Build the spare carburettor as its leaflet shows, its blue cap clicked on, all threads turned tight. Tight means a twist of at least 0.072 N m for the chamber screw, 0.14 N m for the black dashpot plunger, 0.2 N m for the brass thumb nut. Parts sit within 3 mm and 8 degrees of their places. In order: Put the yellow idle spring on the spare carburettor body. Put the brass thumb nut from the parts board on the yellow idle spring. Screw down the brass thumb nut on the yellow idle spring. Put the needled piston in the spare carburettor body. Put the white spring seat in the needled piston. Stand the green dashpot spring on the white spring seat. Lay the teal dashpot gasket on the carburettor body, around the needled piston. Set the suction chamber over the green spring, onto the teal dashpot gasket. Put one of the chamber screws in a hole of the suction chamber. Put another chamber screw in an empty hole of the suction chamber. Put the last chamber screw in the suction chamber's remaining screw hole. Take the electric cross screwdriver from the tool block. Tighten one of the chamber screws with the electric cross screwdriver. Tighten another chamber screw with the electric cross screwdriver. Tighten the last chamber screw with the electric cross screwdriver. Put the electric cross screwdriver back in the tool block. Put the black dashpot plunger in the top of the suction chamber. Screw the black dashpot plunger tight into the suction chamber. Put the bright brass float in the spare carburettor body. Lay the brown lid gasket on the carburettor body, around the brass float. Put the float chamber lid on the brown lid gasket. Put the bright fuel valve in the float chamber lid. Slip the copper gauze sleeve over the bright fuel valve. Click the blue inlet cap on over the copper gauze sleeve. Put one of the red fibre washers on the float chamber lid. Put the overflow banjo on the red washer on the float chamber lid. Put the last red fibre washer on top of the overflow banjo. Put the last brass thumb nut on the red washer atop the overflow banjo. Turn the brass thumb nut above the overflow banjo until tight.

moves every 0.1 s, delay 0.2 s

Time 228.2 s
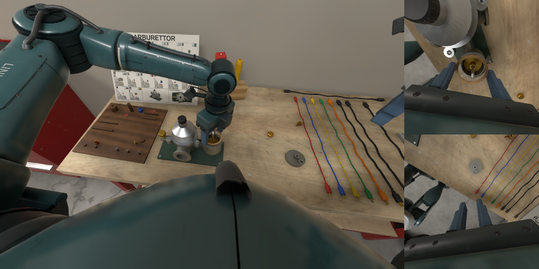C553 R592559303500600501579500561021e633523243 L509605324495600500570503571066e439530322 E508553

L501510501
L500510501500500499500
L500510500
L500508500
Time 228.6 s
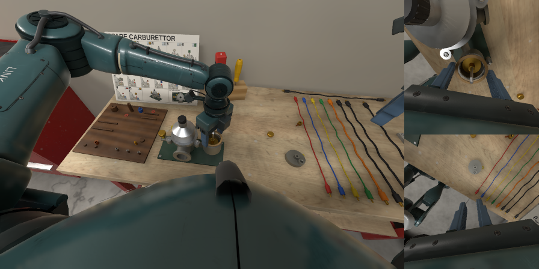C553 R592558303500600501579500561021e633523243 L510608325498600500570501571066e438532323 E508553

L500504500
hold
hold
L500500500500500500508
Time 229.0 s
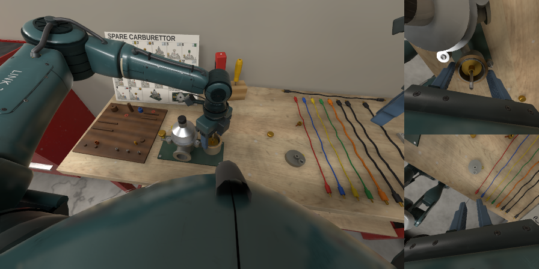C553 R592558303500600501579500561021e633523243 L509611325498600500570501571066e438534323 E508553

hold
hold
hold
hold
hold
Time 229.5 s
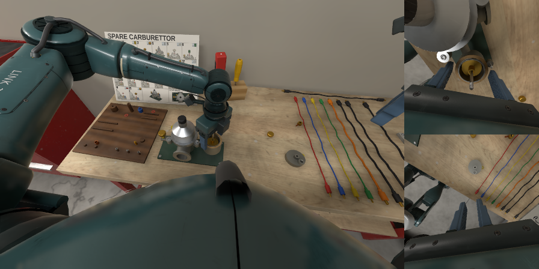C553 R592558303500600501579500561021e633523243 L509611325498600500570501571074e438534323 E508553

R499510503500499500540 L500489500
R499521506500498500540 L500477500
R498533508499497500540 L500465500
R497543511500496500540 L499458500e494475496
R496547512500496500540 L492454500
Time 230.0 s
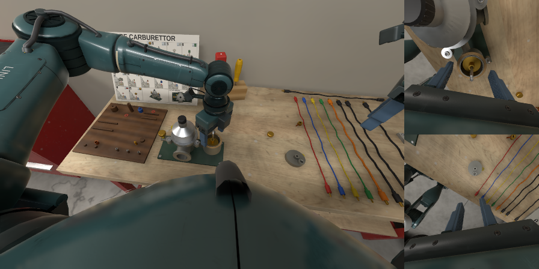C553 R591565305500600500578500562037e633524243 L509604325499600500570501571074e437532322 E508553

R496548512500496500532e499507510 L483454500
R496548513500496500500 L471459501
R497548513501496500500 L461466501
R497548513501496500500 L454475501
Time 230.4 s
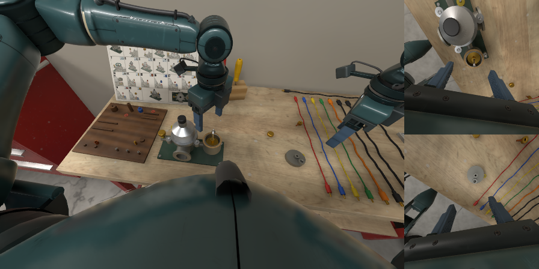C553 R590585310500600499574500567073e632528248 L504584325499600500570501571074e432521320 E508553

R497548513500496500500 L450482501500501500500e452494479
R497548512500496500500 L447485501
R497545511501496500500e493511518 L447485501500500500500
R498535507 L448485501
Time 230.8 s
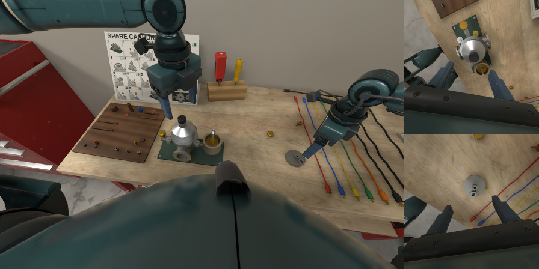C553 R589607316500600499570500571083e630533255 L484574326499600500571500571074e413517313 E508553

R499524503 L448486502
R500512500 L448486502
L448485501e468506467
R500500500 L448485501
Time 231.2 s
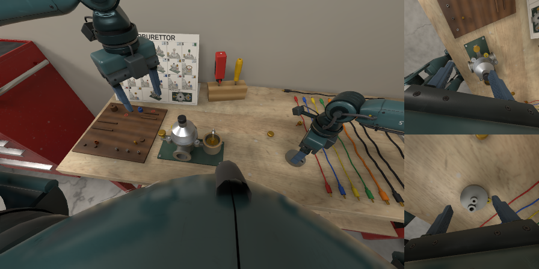C553 R588620318500600500568500573083e628537261 L461567326500600500570500571074e393519300 E508553

L450486501
L460489501
L471492501
L485496501
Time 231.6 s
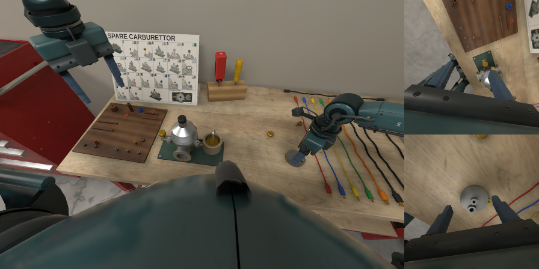C553 R588621319500600500568500573083e628538262 L439561327500600500570500571074e380524286 E508553

hold
hold
hold
R502505500
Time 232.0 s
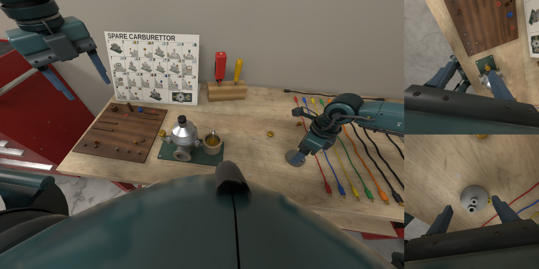C553 R588621319500600500568500573083e628538262 L433559327500600500570501571074e377526282 E508553

R505511500
R504515500
R502515501500499501500
R501514501
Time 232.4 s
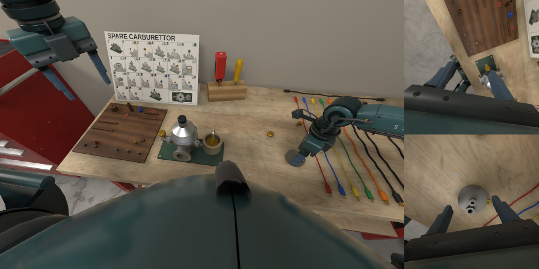C553 R589624319501600500568500573083e628539262 L434559327499600500570501571074e377525282 E508553

R500511500500500500500
R500507500
R500502500
hold
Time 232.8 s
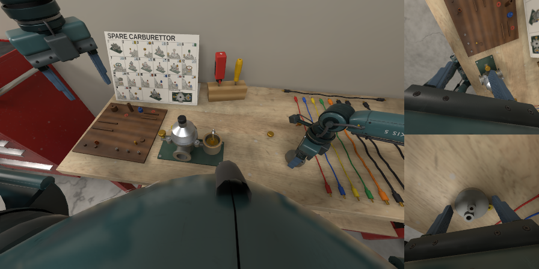C553 R589630319500600500568500574083e627541263 L434559327499600500570501571074e377525282 E508553

R500499500500500500479
hold
hold
hold
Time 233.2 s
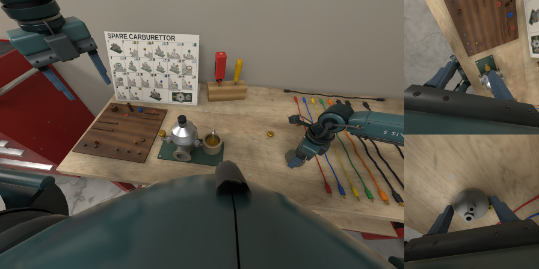C553 R589630319500600500568500574075e627541263 L434559327499600500570501571074e377525282 E508553

hold
hold
R500500500500500500493
R500500500500500500504
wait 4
R499491500
R496480500500499500500
R486474501500495500500
R475473502500490500500
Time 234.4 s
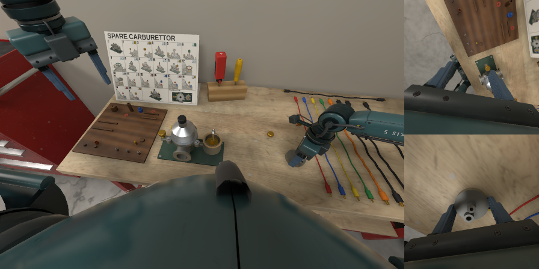C553 R589628319500600500568500574067e627541263 L434559327499600500570501571074e377525282 E508553

R465473503500485500500
R458473504500483500500e486486523
R455474504499482500500
R455474504499482500500
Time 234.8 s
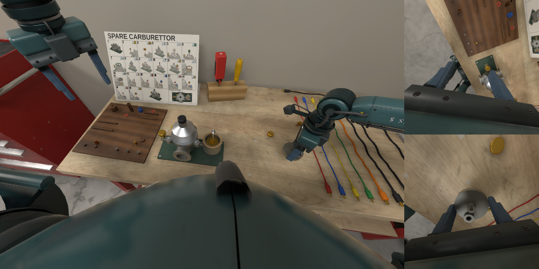C553 R579617320500600500557500582067e626537266 L434559327499600500570501571074e377525282 E508553

R455475504500482500500
R455475503500482500500
R455474503500482500500
R455474504500482501500e472485524
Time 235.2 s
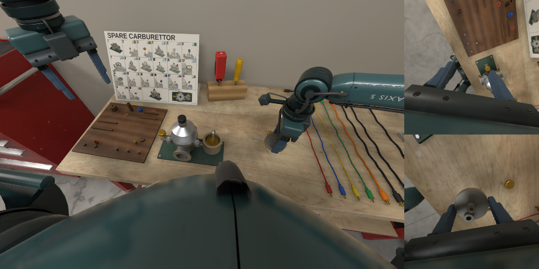C553 R559605321501600500532500595067e617531278 L434559327499600500570501571074e377525282 E508553

R455475505500480501500
R456477504500478500500
R454480504500481500500
R452485504500485500500
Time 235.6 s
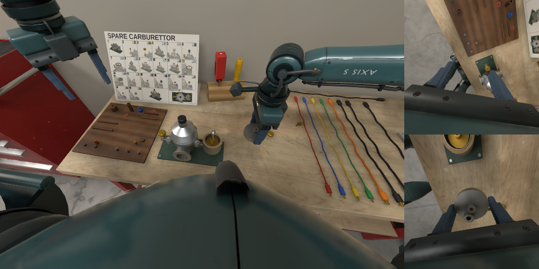C553 R540594323500600500504500600067e605525289 L434559327499600500570501571074e377525282 E508553

R452492504500484500500
R455499504500484500500
R468507503500490501500
R483513501
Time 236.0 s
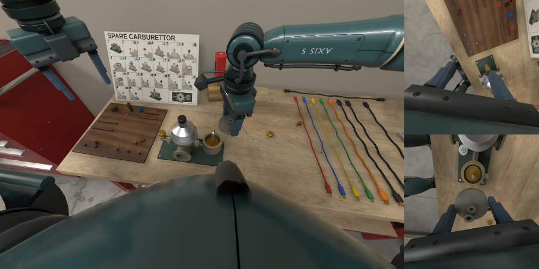C553 R519587325501600500477501597067e588523298 L434559327499600500570501571074e377525282 E508553

R494510500
hold
R500500501500500500500
hold
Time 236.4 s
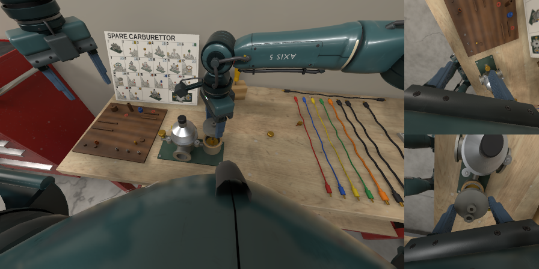C553 R509591325501600500468501595067e579526302 L434559327499600500570501571074e377525282 E508553

hold
R501504499
R501507499501501500500
R501509500
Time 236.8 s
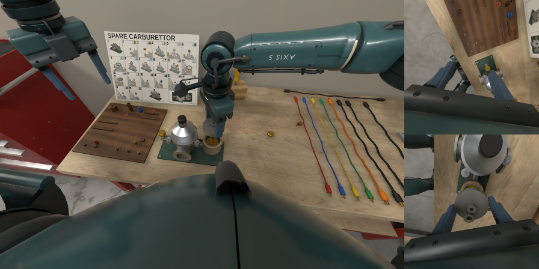C553 R509591326501600500468501595067e579526302 L434559327499600500570501571074e377525282 E508553

R500511500e498502501
R500517500
R500522500
R500522499
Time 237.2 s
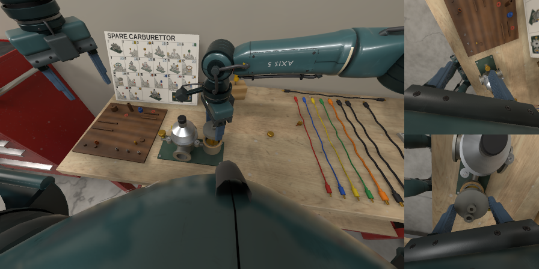C553 R510595325501600500469500595067e579527302 L434559327499600500570501571074e377525282 E508553

R500518500
R500514500
R500511500
R500507500
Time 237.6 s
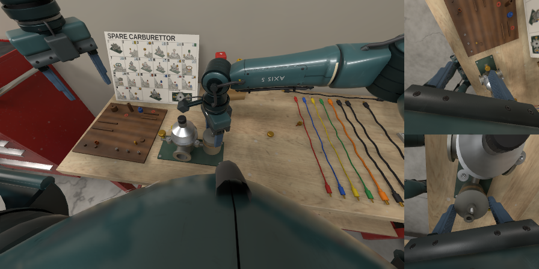C553 R510604325501600500469500595067e579532303 L434559327499600500570501571074e377525282 E508553

hold
hold
R500501500500500500510
R500501500500500500508
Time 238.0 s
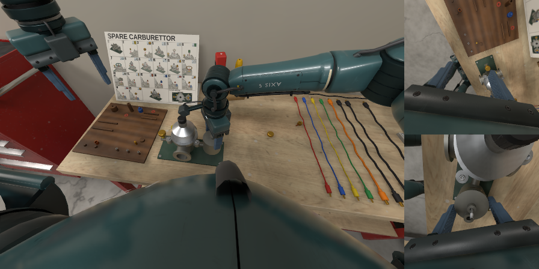C553 R510607326501600500469500595067e578533303 L434559327499600500570501571074e377525282 E508553

hold
hold
R500499500
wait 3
R500490500 L500509501501500500497
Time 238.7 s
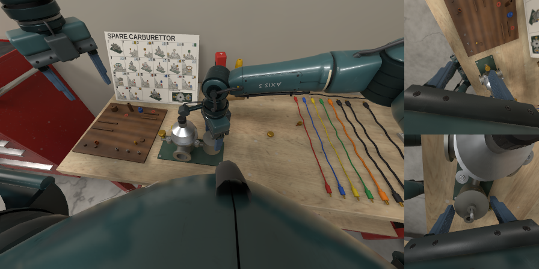C553 R510607325501600500469500595075e578533303 L434559327499600500570501571074e377525282 E508553

R500479500 L500520502
R500469500 L500533504
R503463499 L500542506500500500497
R515464496 L500547506
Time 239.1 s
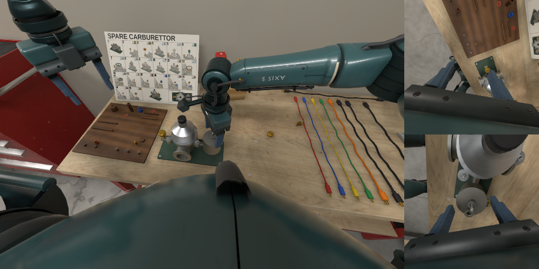C553 R510601325501600500469500595075e579531303 L434565328499600501570500571071e377527281 E508553

R529470492 L500548506500500500497e499508500
R539477489 L500548505
R544481488 L500548506500500500497
R546483488e540490474 L500548506
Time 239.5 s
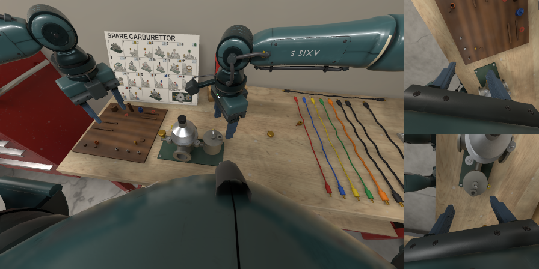C553 R518587323500600501469499595075e586523299 L434586330499600500570501571065e376531281 E508553

R546483488 L500548506501500500497
R545483488 L500547506
R545483488499500500500 L500544505501500500497
R545483489 L500535503e504506508
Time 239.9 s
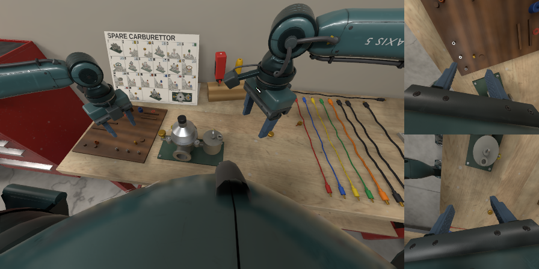C553 R538579318500600501469499595075e604519287 L434607332499600500571501571059e377536284 E508553

R545483488 L500524501500499500497e504504506
R545483488 L500511500e501500503
R546483488 L500503500500500500497
R546482488
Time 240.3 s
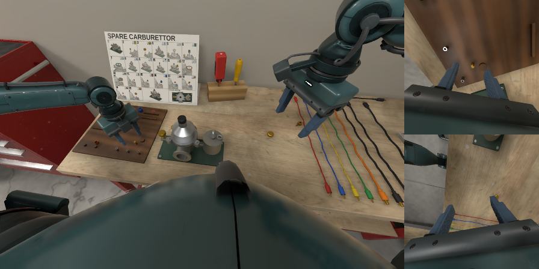C553 R558571312500600501469499595075e619520272 L434621333499600500570501571053e380540288 E508553

R545483488 L500500500500500500497
R544483489
R542484489499500500500 L500500500500500500497
R534487491e508503475 L500500500
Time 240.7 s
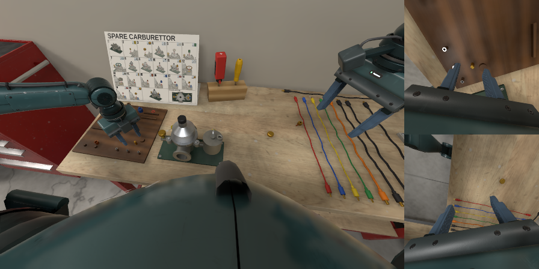C553 R578564307500600501469500595075e629522255 L434621334499600500570500571047e380539288 E508553

R524491494 L500500500500500500497
R512495497
R504499500 L500500500500500500497
L500500500
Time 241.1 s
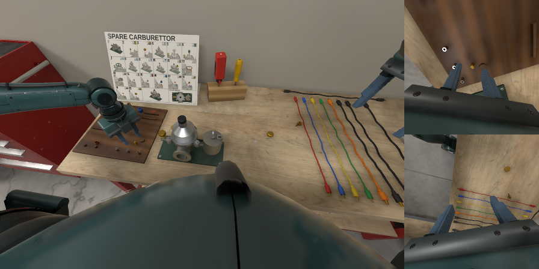C553 R592559303500600500469500595075e632525244 L434621334500600500570500571041e380539288 E508553

L500500500500500500497
hold
L500500500500500500497
hold
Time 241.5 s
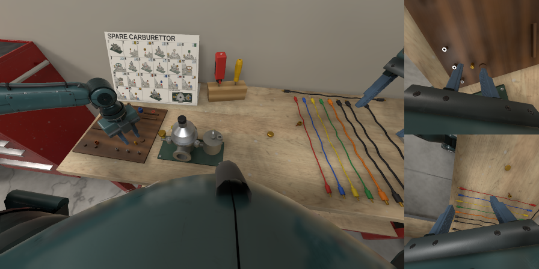C553 R592559303500600500469500595075e633525244 L434621334500600500570500571035e380539288 E508553

L500500500500500500497
hold
L500502500500500500496
L501508500
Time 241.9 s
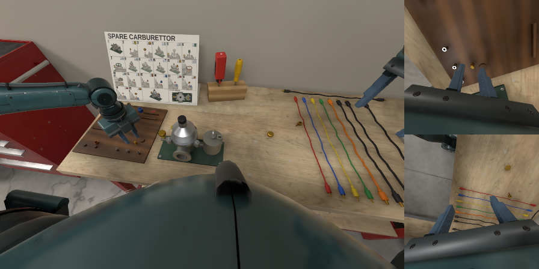C553 R592559303500600500469500595075e633525244 L434621334500600500570500571029e380539288 E508553

L503513501
L503514501
L501512500
L500507500
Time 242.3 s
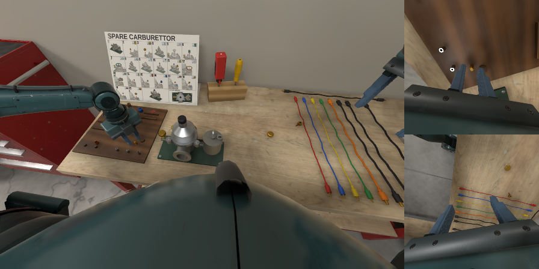C553 R592559303500600500469500595075e633525244 L435625334500600500570500571025e381540289 E508553

hold
L500500500
L500500500500500500496
hold
hold
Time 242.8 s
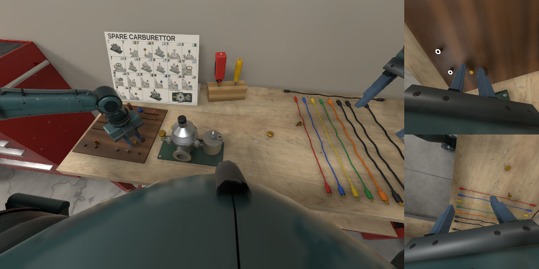C553 R592559303500600500469500595075e633525244 L435628334500600500570500571025e381541290 E508553

L500500500500500500496
hold
L500500500500500500496
hold
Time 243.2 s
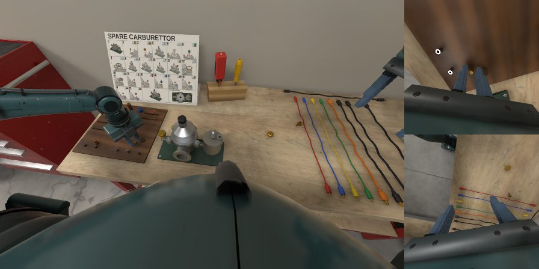C553 R592559303500600500469500595075e633525244 L435628334500600500570500571017e381541290 E508553

L500500500500500500497
hold
L500500500500500500497
hold
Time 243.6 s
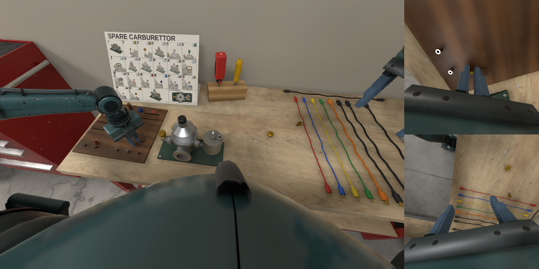C553 R592559303500600500469500595075e633525244 L435628334500600500570500571010e381541290 E508553

hold
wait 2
L501489500
L503477499
L511466499
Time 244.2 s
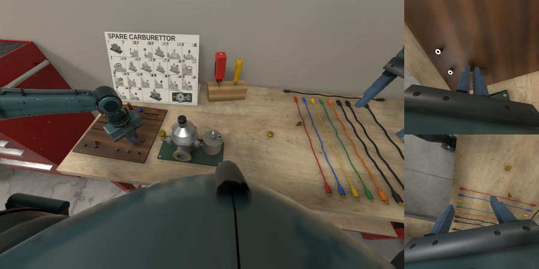C553 R592559303500600500469500595075e633525244 L434627334499600500570500571008e381541290 E508553

L520459498
L526455497
L530455496
L532457495e515483517
